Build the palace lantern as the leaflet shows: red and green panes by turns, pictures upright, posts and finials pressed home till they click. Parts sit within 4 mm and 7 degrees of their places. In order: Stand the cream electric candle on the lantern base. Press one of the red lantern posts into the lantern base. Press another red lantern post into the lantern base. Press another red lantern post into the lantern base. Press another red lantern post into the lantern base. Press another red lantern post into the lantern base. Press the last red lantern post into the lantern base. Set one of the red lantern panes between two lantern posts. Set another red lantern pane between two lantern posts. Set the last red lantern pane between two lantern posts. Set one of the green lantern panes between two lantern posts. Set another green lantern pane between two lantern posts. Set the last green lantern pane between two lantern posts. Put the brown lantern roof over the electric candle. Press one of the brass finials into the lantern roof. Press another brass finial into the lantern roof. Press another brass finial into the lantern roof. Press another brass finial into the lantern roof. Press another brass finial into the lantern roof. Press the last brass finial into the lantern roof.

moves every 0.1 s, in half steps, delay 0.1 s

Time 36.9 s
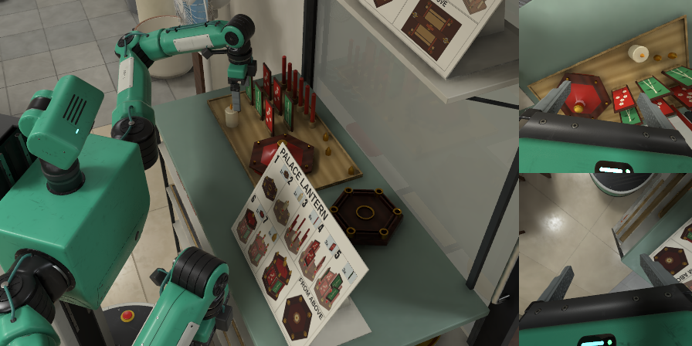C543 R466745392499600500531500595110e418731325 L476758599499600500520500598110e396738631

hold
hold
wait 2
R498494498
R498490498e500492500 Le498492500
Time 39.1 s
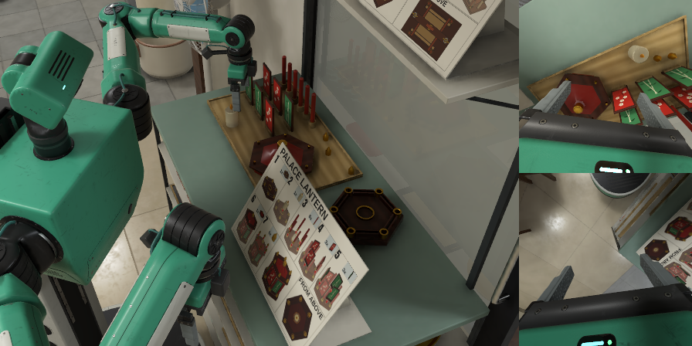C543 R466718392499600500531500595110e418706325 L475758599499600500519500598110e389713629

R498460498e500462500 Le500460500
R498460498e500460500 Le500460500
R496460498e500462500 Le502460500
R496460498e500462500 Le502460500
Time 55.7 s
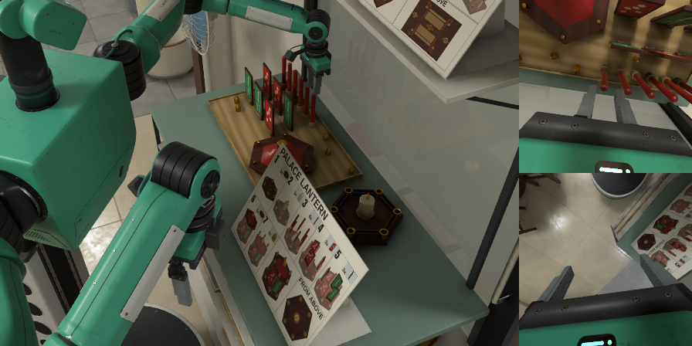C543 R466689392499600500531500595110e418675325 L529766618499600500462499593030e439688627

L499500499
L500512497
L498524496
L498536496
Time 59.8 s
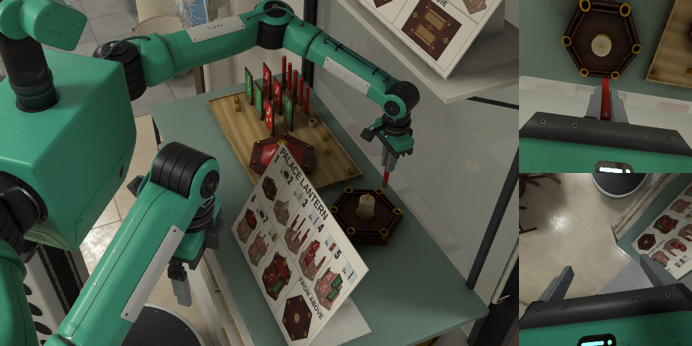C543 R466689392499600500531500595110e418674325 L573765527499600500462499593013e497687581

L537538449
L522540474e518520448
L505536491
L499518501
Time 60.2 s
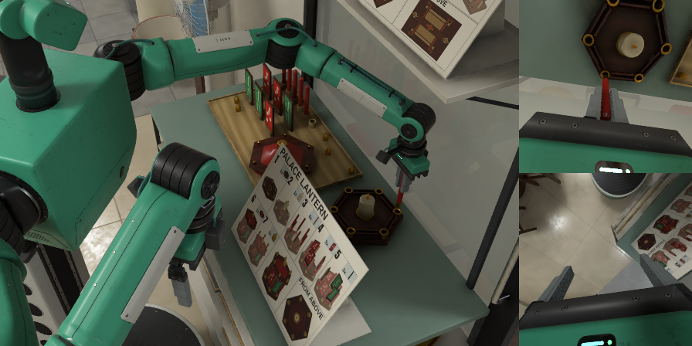C543 R466689392499600500531500595110e418674325 L580773518499600500462499593013e503692566

L496506504
hold
hold
hold
hold
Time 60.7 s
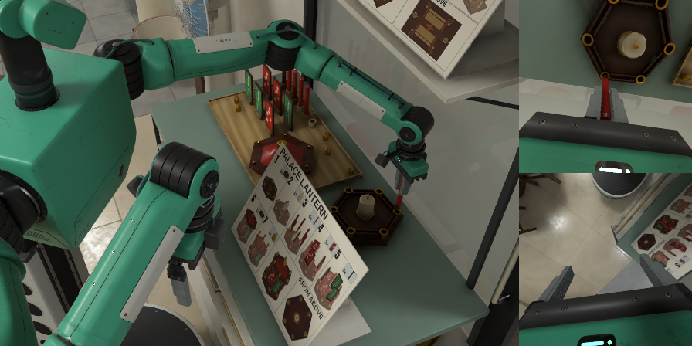C543 R466689392499600500531500595110e418674325 L580775518500600500462500593013e504693566

hold
L497496503
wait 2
L497498500
hold
L497500500
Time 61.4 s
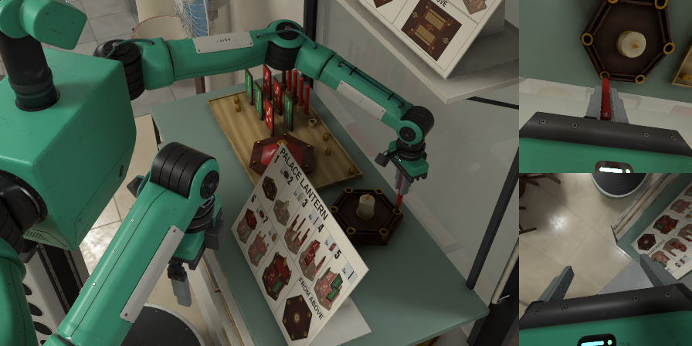C543 R466689392499600500531500595110e418674325 L580774519500600500462500593013e504693566

L497504497
L497506497
L499506499
L497506500
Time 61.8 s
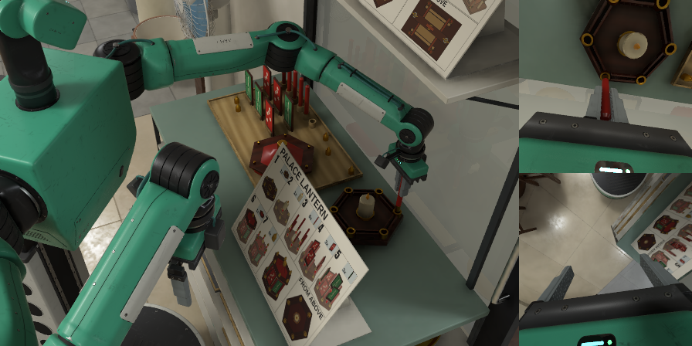C543 R466689392499600500531500595110e418674325 L580776518500600500462499593013e504694566

L497508500
L497508500
L496508499
L496510499
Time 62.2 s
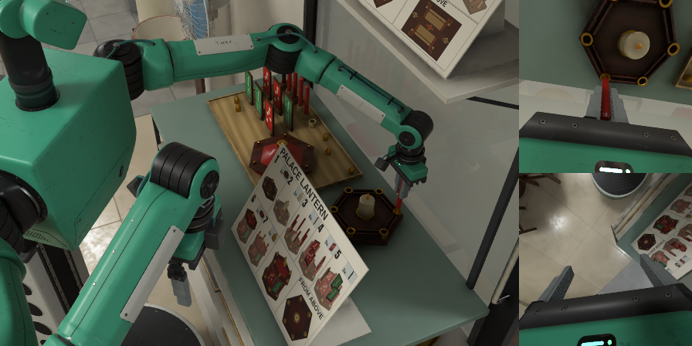C543 R466689392499600500531500595110e418674325 L580778518500600500462500593013e504695565

L497510500
L497508500
L497508500
L497510500
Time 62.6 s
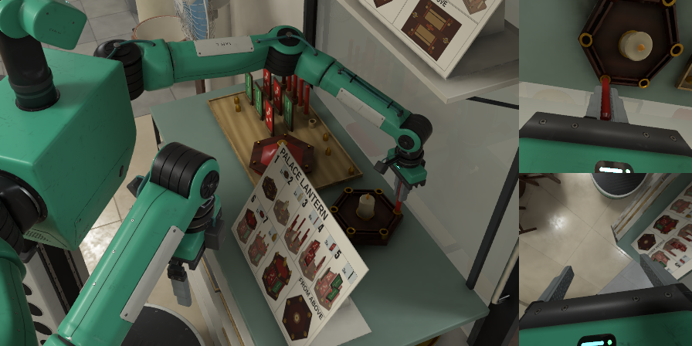C543 R466689392499600500531500595110e418674325 L580780518500600500462500593013e504696565

L497514500
L497520500
L497524500
L499500501
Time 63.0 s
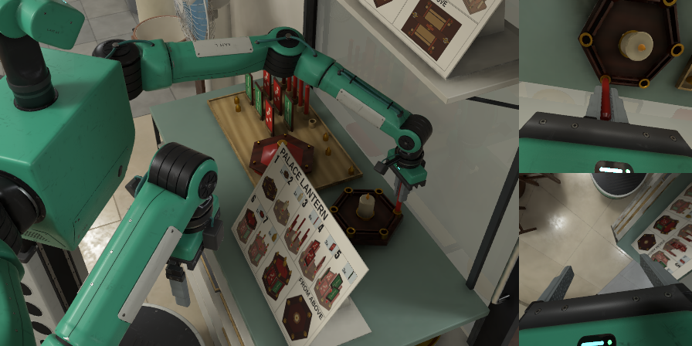C543 R465689392499600500531500595110e418674325 L580780518500600501462499593013e504697564

hold
L497500500
hold
hold
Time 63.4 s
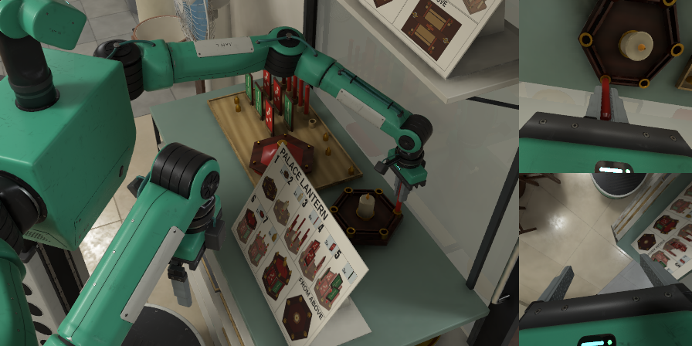C543 R466689392499600500531500595110e418674325 L580780518500600500462499593013e504697564

hold
L497498500
hold
L497496500
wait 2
L497496500500500500513
hold
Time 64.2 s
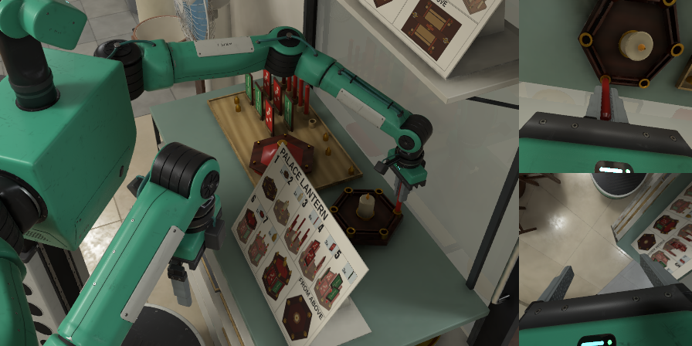C543 R466689392499600500531500595110e418674325 L580780518500600500462499593013e504697564

hold
L497498500
L497486500
L497464500
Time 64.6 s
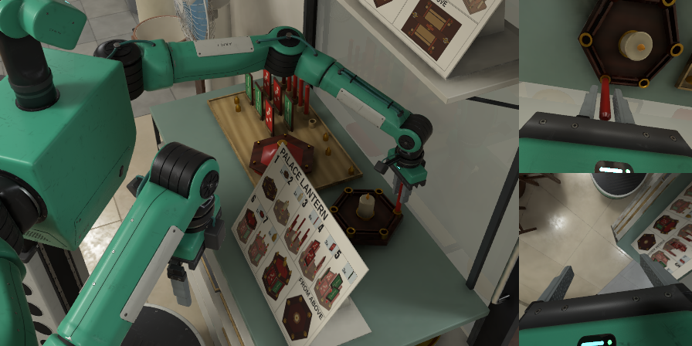C543 R466689392499600500531500595110e418674325 L580780518500600500462499593026e504697564

L497438500
L496414502
L489408515e495456520
L477418533e486460539
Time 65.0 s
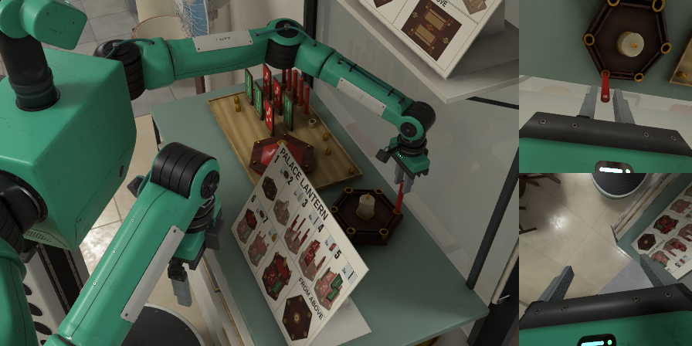C543 R466689392499600500531500595110e418674325 L580768518500600500462500593026e503691567

Re501500501 L464438556e474470560
L452464578e464482573
L445484591e452492581
L445492594e447498580
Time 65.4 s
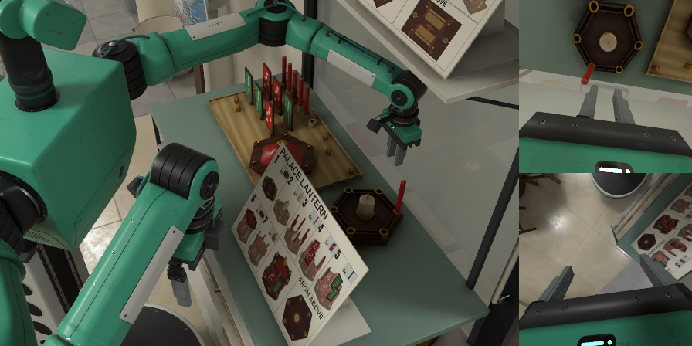C543 R466689392499600500531500595110e417673325 L573755530500600501462499593026e496684582

L445500597500500500503e446506575
L449500595e444500568
L449504595e441502563
L449500595
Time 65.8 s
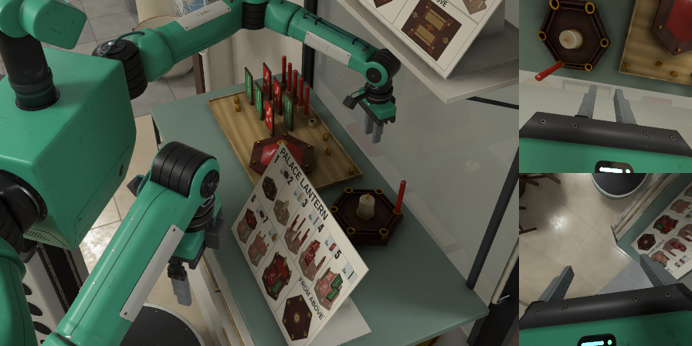C543 R466689392499600500531500595110e417674325 L562755551500600500462500593029e483683600

L449500595
L451500596
L454500596
L455500595
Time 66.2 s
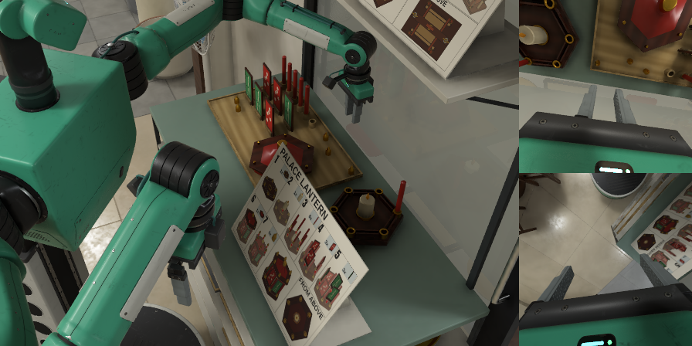C543 R466689392499600500531500595110e418674325 L551755572500600500463500593029e468685613

L455498595
L454496596
L454496599
L455496598
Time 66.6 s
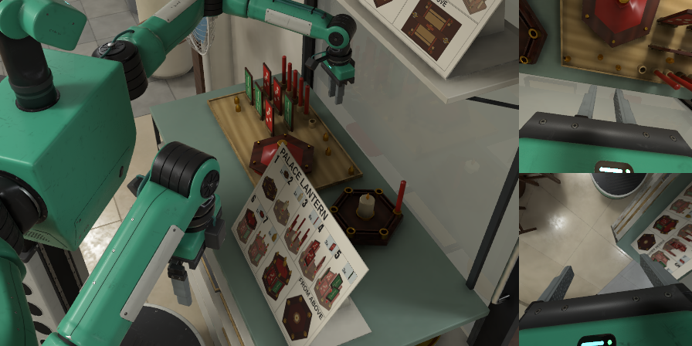C543 R466689392499600500531500595110e418674325 L541755594500600500462500593029e453687622

L454500596501500501500
L454504596
L456512588
L457526578
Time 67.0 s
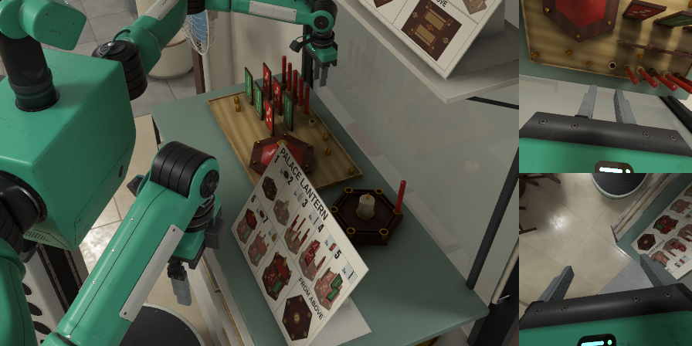C543 R466689393499600500531500595110e418674325 L532756615499600500463500593029e440688627

L468536555
L482538525
L492528506
L497512500
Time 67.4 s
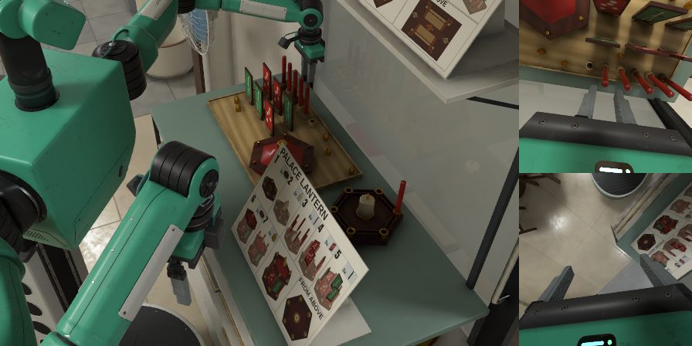C543 R466689393499600500531500595110e417674325 L525763628499600500463500593029e434689629

L499500499
hold
hold
hold
hold
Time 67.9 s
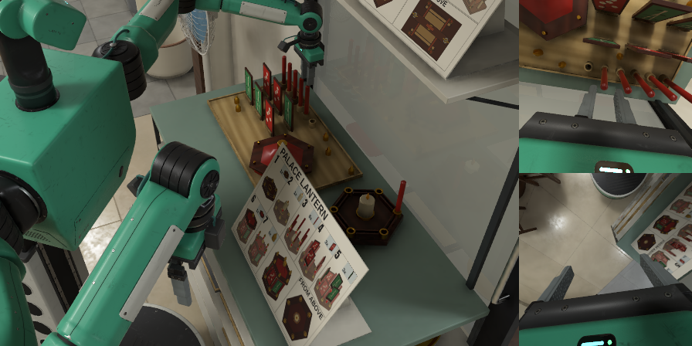C543 R466689392499600500531500595110e418674325 L525765628499600500463500593029e434689629

L498496496
hold
hold
hold
L497512497
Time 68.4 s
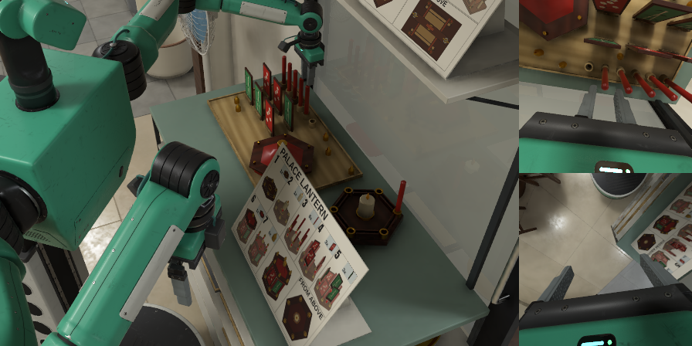C543 R466689392499600500531500595110e418674325 L525765628499600500463500593029e434689629

L497528497
L497542497
L497548497
L499550499
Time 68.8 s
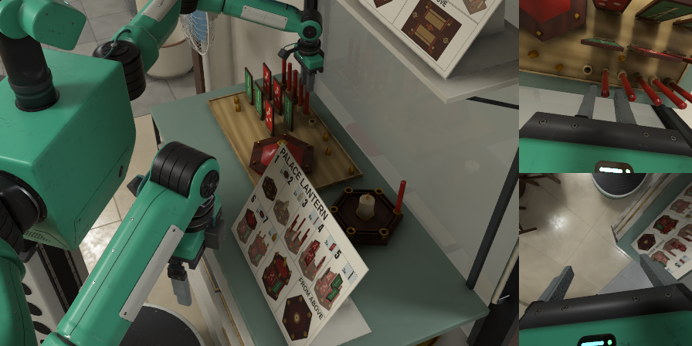C543 R466689392499600500531500595110e418674325 L525772627499600500463500593029e436689628

L497548500
L496540499
L497528497
L499512499
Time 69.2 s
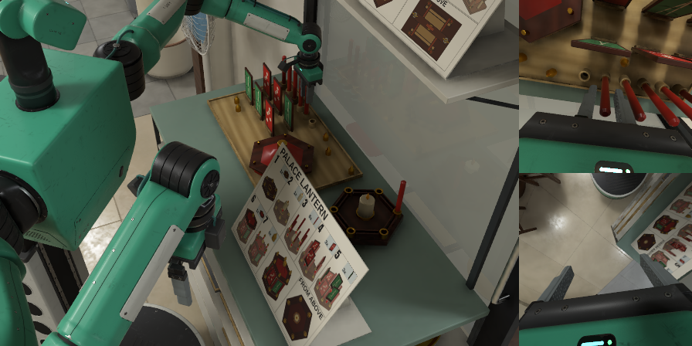C543 R466689392499600500531500595110e418674325 L525783627499600500463500593029e440689627

hold
hold
L496496499500500500471
hold
L499498499
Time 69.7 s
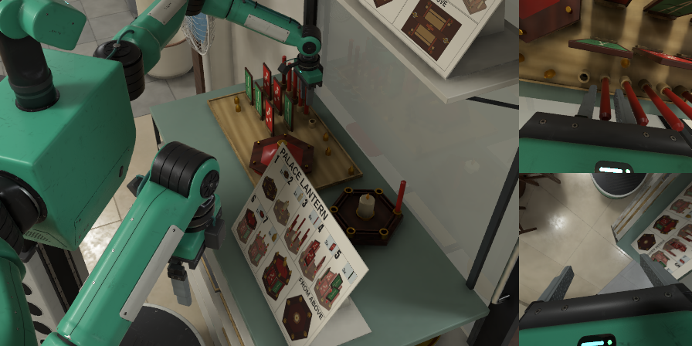C543 R466689392499600500531500595110e417674325 L525784627499600500463499593020e440689627

hold
hold
hold
L499476499
L500454497
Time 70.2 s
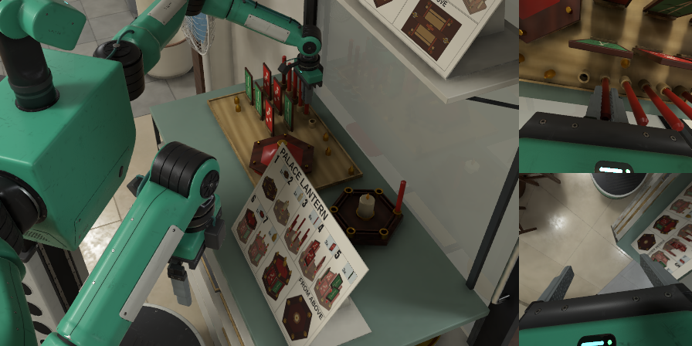C543 R466689392499600500531500595110e418674325 L525784627499600500463499593013e441689627

L502438489
L509434473
L524444445
L538462424
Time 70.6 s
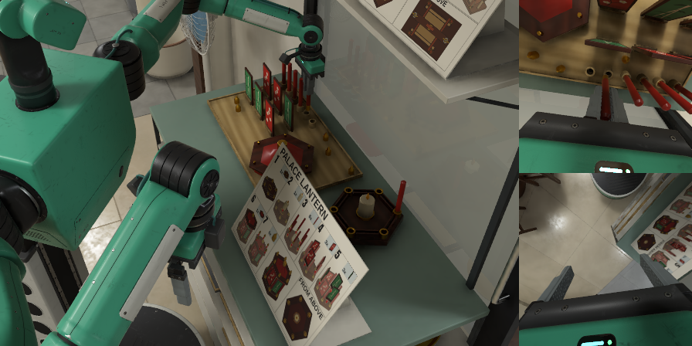C543 R466689393499600500531500595110e417674325 L526772625499600500463500593013e438688628

L545476411
L545484408e559494478
L545488408e564490475
Re500500500 L544490407499500499500e567490469
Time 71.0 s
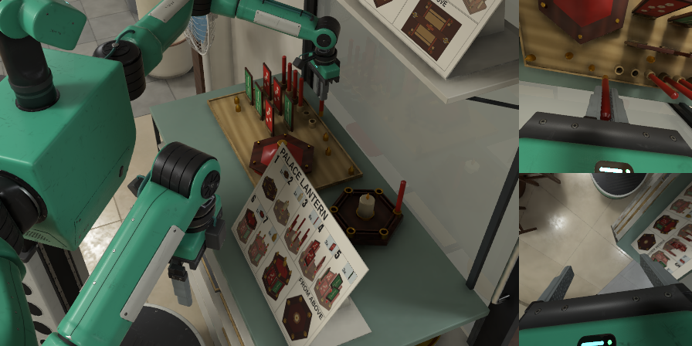C543 R466689392499600500531500595110e418674325 L536767607499600500463499593013e448688624

L545492405
L545492408
L542496408
L543494404
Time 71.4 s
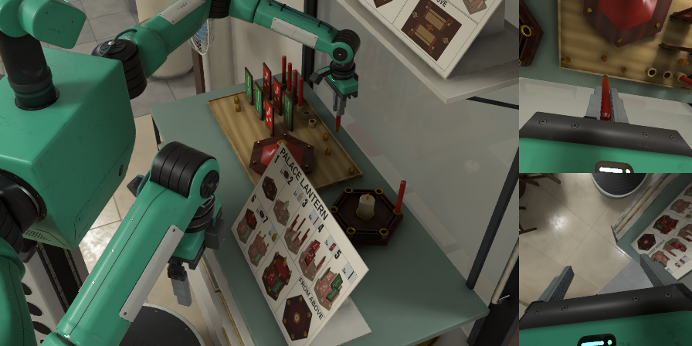C543 R466689392499600500531500595110e417674325 L547765587499600500462500593013e462686617

Re501500501 L543494404e570492448
L542494405
L542494405
L542498405
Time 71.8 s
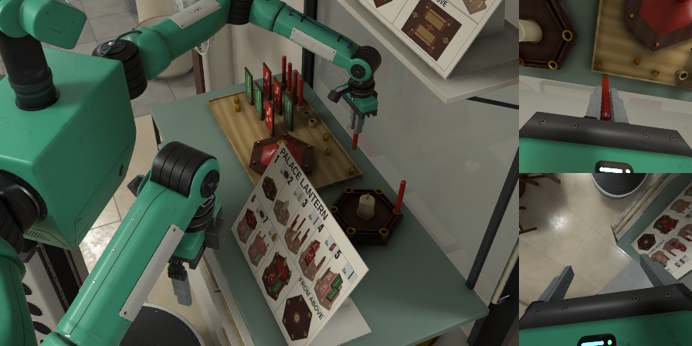C543 R466689392499600500531500595110e417673325 L557765566499600500463500593013e476685606

L541502407
L539506408
L533516421e553506432
L523526440
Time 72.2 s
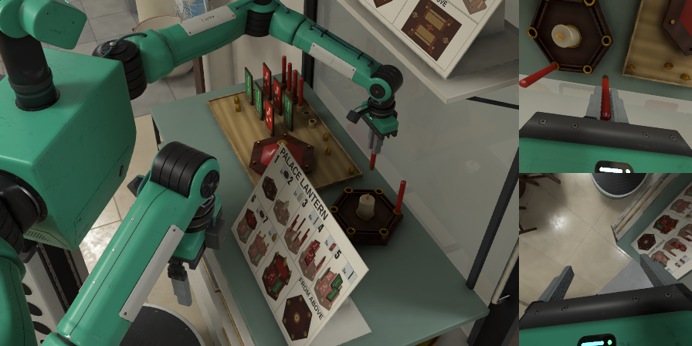C543 R466689392499600500531500595110e417673325 L567766546499600500462500593013e489686592

L512532467
L501532490
L497520500
hold
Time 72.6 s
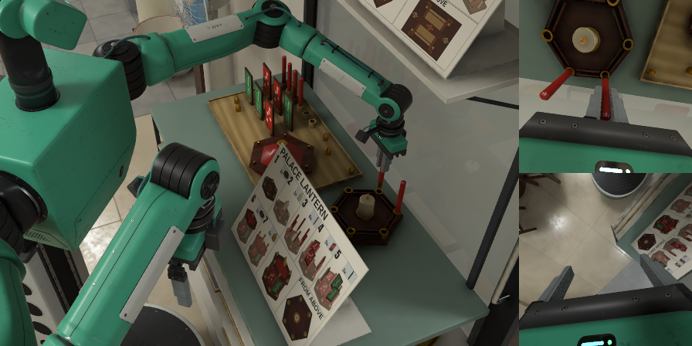C543 R466689392499600500531500595110e417673325 L570773537499600500462500593013e495689585

hold
hold
L497498500
L497502500
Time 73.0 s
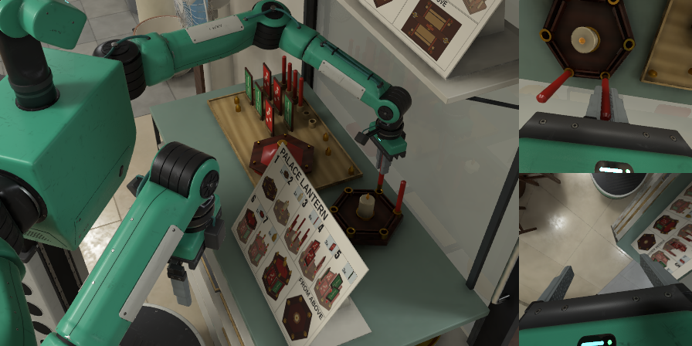C543 R466689392499600500531500595110e417673325 L570774537500600500463500593013e495690584

L499506499
L499508499
L499508499
L497508500
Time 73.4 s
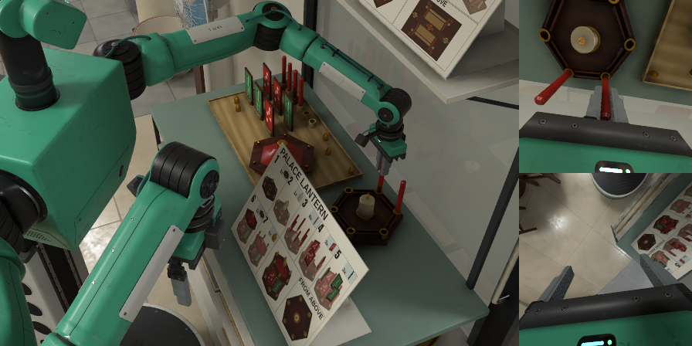C543 R466689392499600500531500595110e417673325 L570776537500600500463500593013e495690584

L497506500
L497508500
L497508500
L497508500
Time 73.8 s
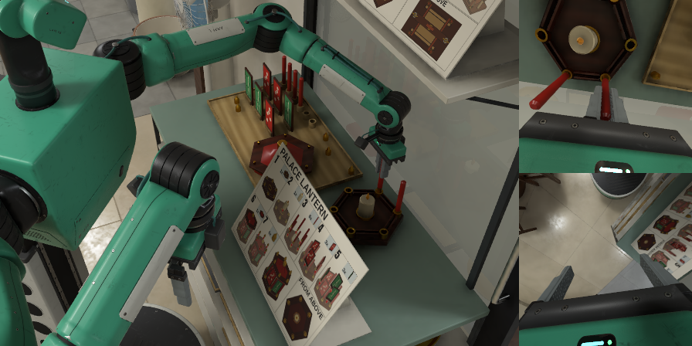C543 R466689392499600500531500595110e417673325 L570778537500600500463500593013e495691584

L499508499
L499508499
L497508500
L497512500
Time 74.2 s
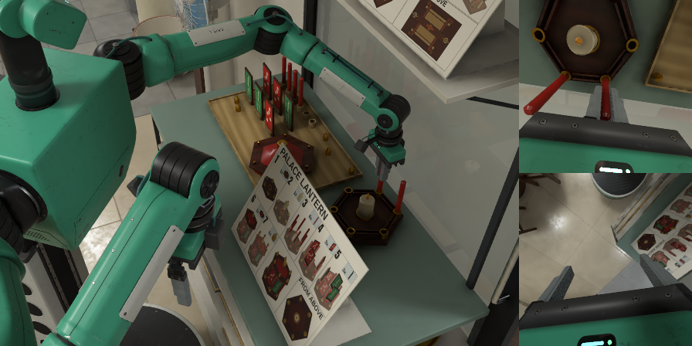C543 R466689392499600500531500595110e417673325 L571780537500600500463500593013e495693583

L497516500
L497522500
L500500500500500500500
hold
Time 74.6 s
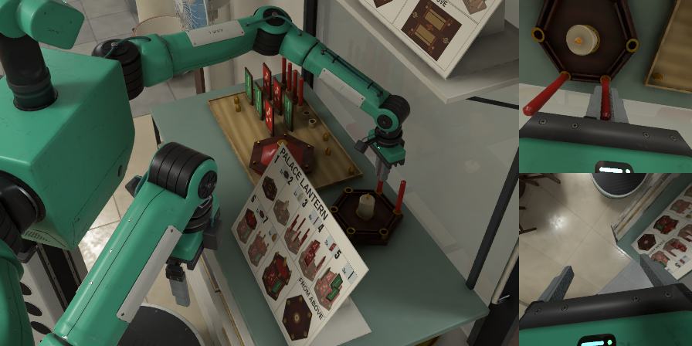C543 R465689392499600500531500595110e417673325 L570780537500600500462499593013e496693582

hold
hold
hold
hold
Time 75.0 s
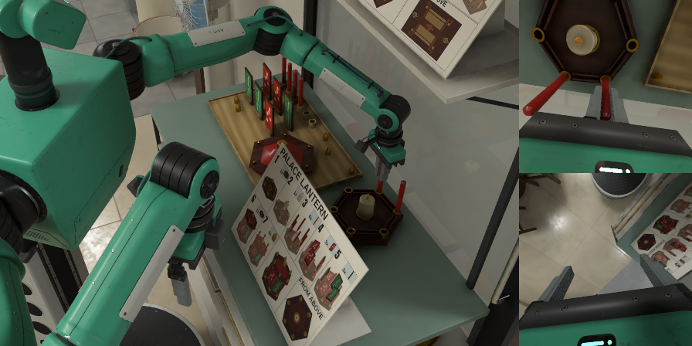C543 R466689392499600500531500595110e417673325 L571780537499600500462499593013e496693583

L497498500
hold
L497496500
hold
hold
